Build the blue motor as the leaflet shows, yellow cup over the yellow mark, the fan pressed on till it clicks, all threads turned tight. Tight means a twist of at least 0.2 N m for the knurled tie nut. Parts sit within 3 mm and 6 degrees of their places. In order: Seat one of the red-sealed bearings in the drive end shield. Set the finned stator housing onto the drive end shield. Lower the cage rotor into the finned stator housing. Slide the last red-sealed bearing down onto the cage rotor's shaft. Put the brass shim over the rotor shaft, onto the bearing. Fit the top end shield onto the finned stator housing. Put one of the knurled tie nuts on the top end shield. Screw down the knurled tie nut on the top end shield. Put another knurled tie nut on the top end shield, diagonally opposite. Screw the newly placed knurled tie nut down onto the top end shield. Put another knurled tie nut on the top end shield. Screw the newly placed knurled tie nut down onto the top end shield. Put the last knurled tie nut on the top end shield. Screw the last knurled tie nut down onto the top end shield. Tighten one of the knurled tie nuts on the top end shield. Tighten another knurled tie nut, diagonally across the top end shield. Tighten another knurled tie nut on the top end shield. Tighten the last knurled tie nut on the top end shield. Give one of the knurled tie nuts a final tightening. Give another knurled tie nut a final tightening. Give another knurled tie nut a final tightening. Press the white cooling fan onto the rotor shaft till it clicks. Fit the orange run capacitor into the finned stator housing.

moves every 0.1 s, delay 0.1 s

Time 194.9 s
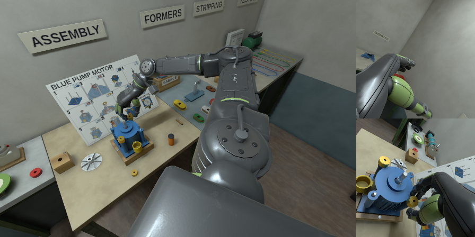C545 R447614369492600497411491455026t515527624i524568626m506567625r490540566l478539559e539552359 L372504197424517563565529570096t515512623i521394624m504394625r487393622l472396602e444524114 E435545

R498499500500445500500
R498500499500443500500e433500502 Le501501500
R499499499500443500500
R500498499501442500500e436501492
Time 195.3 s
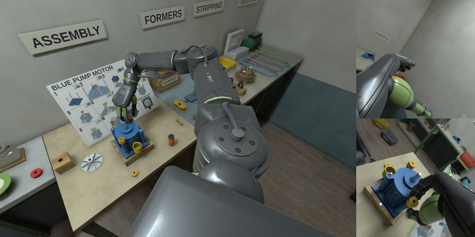C545 R447615369495600493469491405026t515527624i524568626m506568625r490540566l478539559e515552361 L372505197424517563565529570096t515512623i521394624m504394625r487393622l472396602e444524113 E435545

R501499498501442499500e443498486
R500498498501442499500
R500498498501442499500e466494487
R501499499501443499500
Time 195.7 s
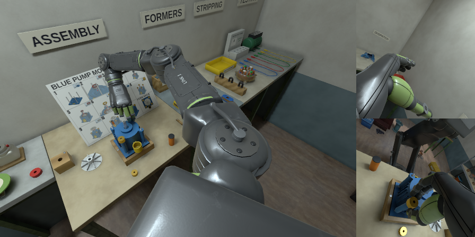C545 R446614368501600492552493415026t515527624i524568626m506568625r490540566l478539559e492551356 L373504197424517563565529570096t515512623i521394624m504394625r487393622l472396602e445524114 E435545

R501499500501457499500
R501500500501480500500
hold
hold
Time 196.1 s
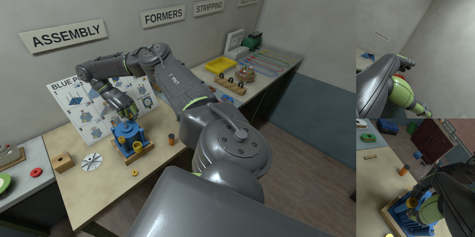C545 R446614368505600496591494459026t515527624i524568626m506568625r490540566l478539559e487549354 L373504197424516563565529570096t515512623i521394624m504394625r487393622l472396602e445524114 E435545

R501499500500501500500t500501500i500497499m500499500
R501499500500503500500t500505500i500493499m500495500
R501499500500506500500i500494500e497498499
R501499500500512500500t500504500i500496500m500495500
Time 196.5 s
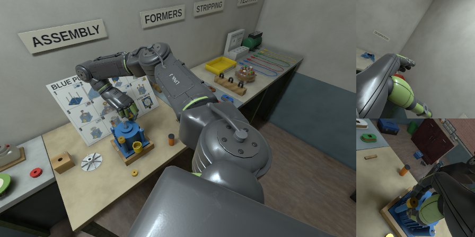C545 R446614368504600495590494458023t515528624i524565625m506566625r490540566l478539559e486549354 L373504197424517563565529570096t515512623i521394624m504394625r487393622l472396602e445524114 E435545

R501498500500521500500t501510497i499496498m500496498r500500499
R502499500500535500500t504531487i497485494m499486493r500500497l500500498
R502500500500548500500t507546473i496477489m499478487
R502499500500554500500t508547471i496475489m499477487r500500497l501501497e530503511 Le500499501
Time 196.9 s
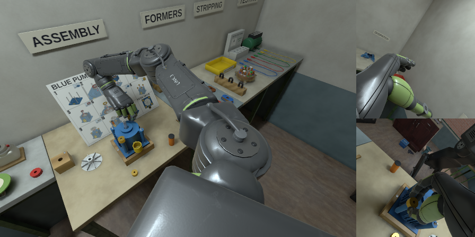C545 R447614368503600494572493431017t515531624i524563625m506563625r490540565l478539559e488551355 L373504197424517563565529570096t515512623i521394624m504394625r487393622l472396602e445524114 E435545

R502498500500555501500t508548469i496473487m501477487r500500497
R503498498500554501500t508546470i495471486m505483491l501501498
R504498498500555500500t505542474i496471486m503483491r500500497l500500498e560497509 Le500499500
R504498498500555500500t503538479i496476490m503486493l500500498e563495504
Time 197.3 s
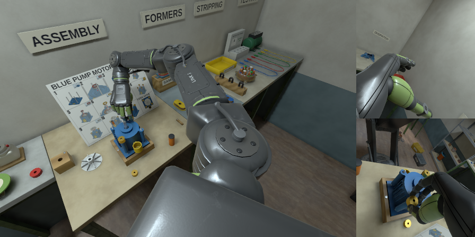C545 R447614369496600493488492401012t517535623i525564625m502558623r490540561l479541555e512551360 L373504197425517563565529570096t515512623i521394624m504394625r487393622l472396602e445524113 E435545

R502498497500555500500t502532484i496479492m505489495r500501497l500500498
R501499497500553501500t501528487i497481493m505491496r500501497l500501498
R502499496500551500500t500524490i496483494m502492496l500501498
R502499496500544500500t499520492i496485495m501494497r500501498l500501498
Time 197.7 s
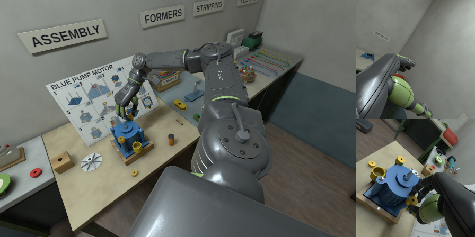C545 R447614369492600495426491433013t516534623i525565626m505560624r490541558l478541553e532551360 L373504197425517563565529570096t515512623i521394624m504394625r487393622l472396602e445524113 E435545

R501499496501537500500t499518493i497486495m501494497
R500499497501533500500i496483494r500501499
R500499497500532500500t503524490i496480493m501490496r499501499
R500499498499531499500t505528488i496480492m500488495
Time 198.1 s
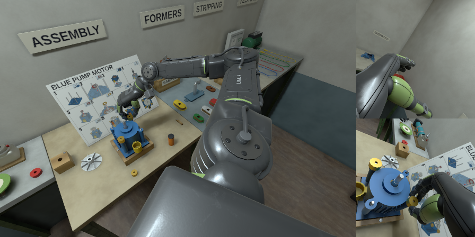C545 R447614369491600500401491492015t512533623i524564625m505562624r490542556l478542551e547553356 L372504197424517563565529570096t515512623i521394624m504394625r487393622l472396602e444524114 E435545

R500499498499531498500t507536482i496477490m500485493
R500498498499531497500t508538481i497476490m500484493r500501500
R499498498499534496500i497476490
R499498499498537496500t509536481i496477490
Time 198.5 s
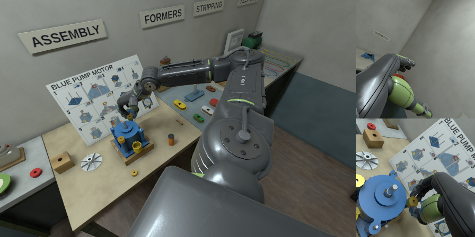C545 R447614369494600501405494531014t511533623i524563625m506562624r490542556l478542551e548553356 L372504197424517563565529570096t515512623i521394624m504394625r487393622l472396602e444524114 E435545

R499498498498540497500t511531485i493482492m498487494
R499498498499545498500t514524490i495485494m498490496r500500499e466491510 Le500500500
R499499499500551499500t514520493i497488495m499493497
R499498499500554499500t514519494i497488496
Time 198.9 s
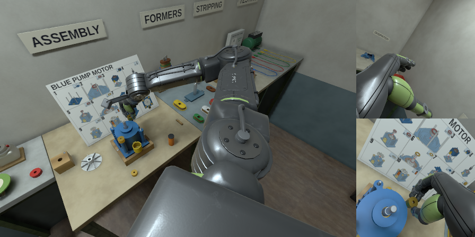C545 R447614368499600500439499579013t508534623i524562625m506561624r490543556l478542551e538551359 L372504197424517563565529570096t515512623i521394624m504394625r487393622l472396602e444524114 E435545

R499498499500555500500t511520493m500495498e444492505
R498499500500556500500m500496499
R498499500500554499500t508523491i498485494m499496498
R498499500500535499500t509529488i498483493m499494497
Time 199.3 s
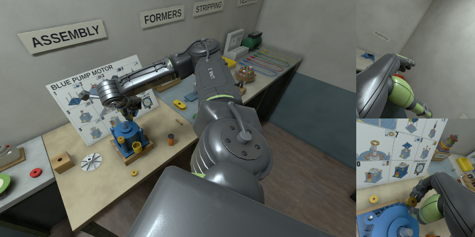C545 R447614368498600499516501599015t513531624i523563625m506560624r490543556l478542551e516548361 L372504197424516563565529570096t515512623i521394624m504394625r487393622l472396602e444524114 E435545

Rt509530487i498482493m499492497e485497498
Rt510534484i497479492m500490496
Rt510536482i496478491m500489495
Rt510535483m500490495
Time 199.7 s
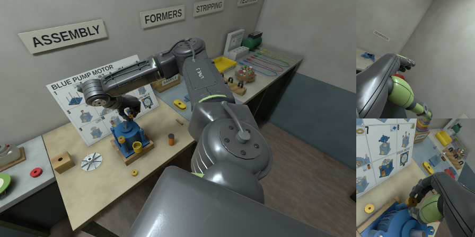C545 R447614368499600499545501589014t513532624i524563625m505559624r490543556l478542551e508548361 L372504197424516563565529570096t515512623i521394624m504394625r487393622l472396602e445524114 E435545

Rt506521493i498487496m500494498
R498498502499496500500t500502500i502498500m500499500
R498498502499484500500t500498500i501502500m500502500
R499499502500463500500t500496500i501504500m500504500
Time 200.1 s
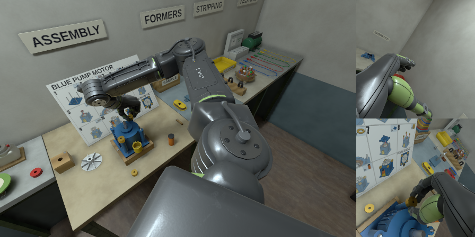C545 R447614368499600499541501591016t512530624i523564625m505560624r490543556l478542551e510548361 L372504197424516563565529570096t515512623i521394624m504394625r487393622l472396602e445524114 E435545

R499499501500448500500
R501499499499443500500i501501500
R502499499500444500500m500501500
R502499499501447501500
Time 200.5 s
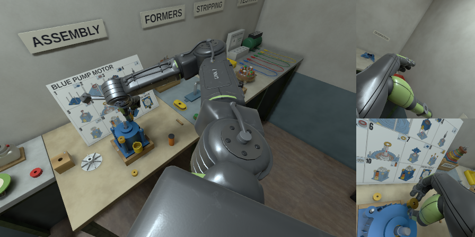C545 R447614368500600499468501595023t513527624i524567625m505564624r490543556l478542551e532550360 L372504197425517563565529570096t515512623i521394624m504394625r487393622l472396602e445524114 E435545

R502499499501450501500i500499500
R501499500501456502500
R501500501501462503500
R501500500501465503500t501500500m500501500r500498502l500499502
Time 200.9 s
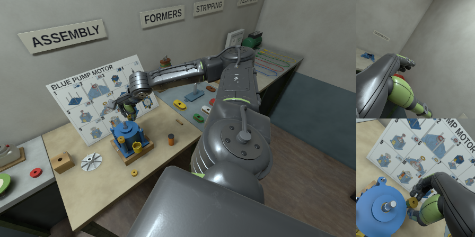C545 R447614368498600501418498558023t513527624i524566625m505564624r490543556l478542551e543552357 L372504197425516563565529570096t515512623i521394624m504394625r487393622l472396602e444524114 E435545

R501500500500467503500t501499500i500501500m501502500r500499503l500499503
R501499500500469503500m501502501r500499503
R501499501500469503500l501498503
R501499501500469502500t501500500r500499505l501498503
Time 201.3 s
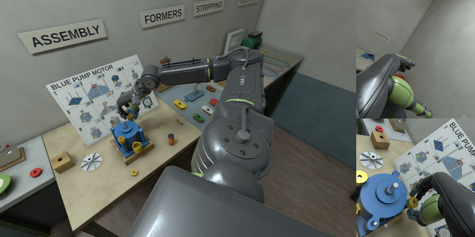C545 R447614369493600501401493512025t514526624i524567625m506566624r490541558l478541553e548553356 L372504197424516563565529570096t515512623i521394624m504394625r487393622l472396602e444524114 E435545

R500499500500467501500m500501500r500499505l501499503
R500499499500465501500r500500504l501499503
R499499499500462501500r500500502l500500502
R499499500500455500500r500500502l500500502e458495510 Le500500500
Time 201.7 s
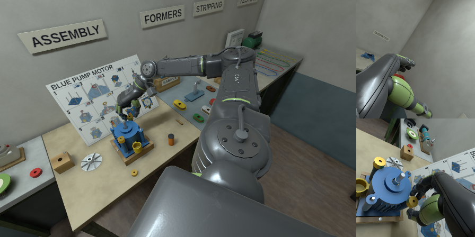C545 R447614369491600497410491458026t515526624i524567625m506567625r490541564l479539557e538552359 L372504197424517563565529570096t515512623i521394624m504394625r487393622l472396602e444524114 E435545

R499499500500448500500
R498498500500444501500
R499500498500442500500i499500500r500500501
R499499498501442500500e434501495
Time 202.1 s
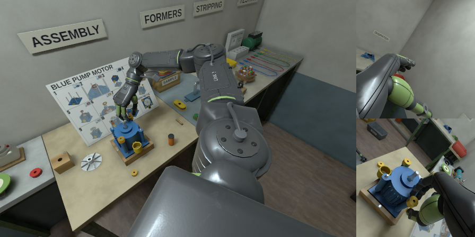C545 R446614369494600493456491411026t515526624i524567625m506567625r490540565l478539559e520552361 L372504197424517563565529570096t515512623i521394624m504394625r487393622l472396602e445524114 E435545

R500499498501443499500e437498490
R500498499501442499500
R500499499501442499500e456496486
R501499498501443499500
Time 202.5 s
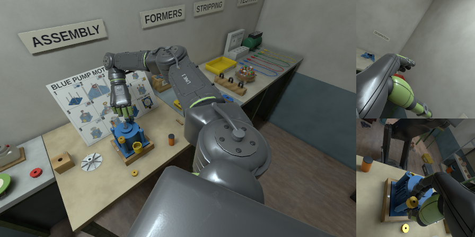C545 R446614368499600492539493408026t515526624i523567625m506567625r490540566l478539559e495552357 L373504197424517563565529570096t515512623i521394624m504394625r487393622l472396602e445524114 E435545

R501499499501445499500e481488491
R501500500501464499500
R501498500
R501498500500498500500
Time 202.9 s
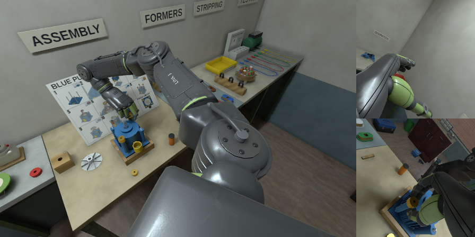C545 R447614368505600495590494457026t515526624i523567625m506567625r490540566l478539559e486548354 L373504197425517563565529570096t515512623i521394624m504394625r487393622l472396602e445524114 E435545

hold
hold
Rt500504500i500496500m500496500
Rm500495500
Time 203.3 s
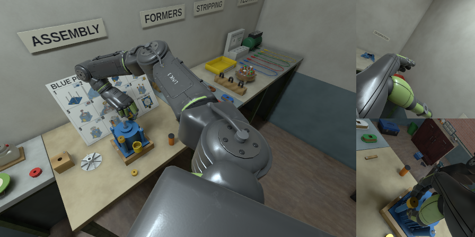C545 R446614368505600495591493459026t515526624i523567625m506567625r490540566l478539559e485548353 L373503197424517563565529570096t515512623i521394624m504394625r487393622l472396602e445523114 E435545

Ri500495500
Rt500500501i501500500m500501500
Rt502518494i499491497m500491496r500500499
Rt505539481i497481492m499481490r500500497l501501498
